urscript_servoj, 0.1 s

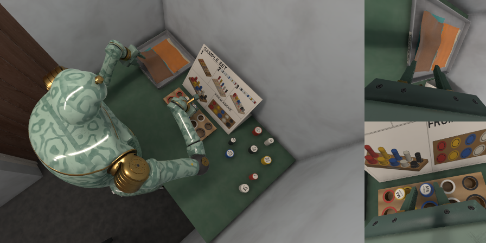R joints 55 27 -74 108 53 -104 -75, 505 -87 77, 57 0 -82, 0 -100 1, 42. L joints 13 11 11 130 68 -135 136, 445 313 139, 52 -3 -85, 85 -8 52, 45. Torso joints 345. Base. Camera 149 -416 1164, 21 26 -94, 76 -66 -1
servoj([0.9549, 0.4650, -1.2903, 1.8807, 0.9255, -1.8175, -1.3012]) # right
rq_move(158) # right
servoj([0.2224, 0.1933, 0.1902, 2.2729, 1.1801, -2.3600, 2.3681]) # left
rq_move(151) # left
set_torso([0.345])
set_base([0.000, 0.000, 0.0000])

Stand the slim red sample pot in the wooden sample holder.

servoj([0.9759, 0.4688, -1.2689, 1.9141, 0.9817, -1.8763, -1.2818]) # right
set_base([0.000, 0.000, 0.0003])
